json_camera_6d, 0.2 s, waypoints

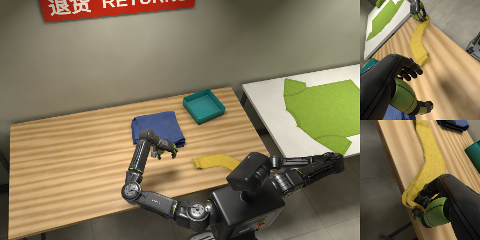R 417 333 1922, -3 66 75, -84 -42 34, 11, tips 15 35 124, 21 59 125, 4 61 125, -13 58 122, -28 59 109. L -75 203 1767, -7 64 77, -97 12 -19, 59, tips 15 -10 125, 21 -84 125, 4 -84 125, -13 -85 121, -28 -87 110. Base. Camera 1673, 8 -64 -77
{"right": {"position": [0.417, 0.333, 1.922], "rotation": [-0.544, 0.623, -0.563, -0.839, -0.424, 0.341], "gripper": 0.011, "thumb": [0.015, 0.035, 0.124], "index": [0.021, 0.059, 0.125], "middle": [0.004, 0.061, 0.125], "ring": [-0.013, 0.058, 0.122], "little": [-0.028, 0.059, 0.109]}, "left": {"position": [-0.075, 0.203, 1.767], "rotation": [0.213, 0.763, -0.611, -0.974, 0.119, -0.192], "gripper": 0.059, "thumb": [0.015, -0.010, 0.125], "index": [0.021, -0.084, 0.125], "middle": [0.004, -0.084, 0.125], "ring": [-0.013, -0.085, 0.121], "little": [-0.028, -0.087, 0.110]}, "base": [0.000, 0.000, 0.000]}

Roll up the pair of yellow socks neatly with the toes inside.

{"right": {"position": [0.414, 0.331, 1.922], "rotation": [-0.543, 0.624, -0.562, -0.839, -0.386, 0.382], "gripper": 0.004, "thumb": [0.015, 0.039, 0.124], "index": [0.021, 0.055, 0.125], "middle": [0.004, 0.057, 0.125], "ring": [-0.013, 0.053, 0.122], "little": [-0.028, 0.054, 0.109]}, "left": {"position": [-0.075, 0.203, 1.767], "rotation": [0.213, 0.763, -0.611, -0.974, 0.119, -0.192], "gripper": 0.059, "thumb": [0.015, -0.009, 0.125], "index": [0.021, -0.083, 0.125], "middle": [0.004, -0.084, 0.125], "ring": [-0.013, -0.085, 0.121], "little": [-0.028, -0.086, 0.110]}, "base": [0.000, 0.000, 0.000]}
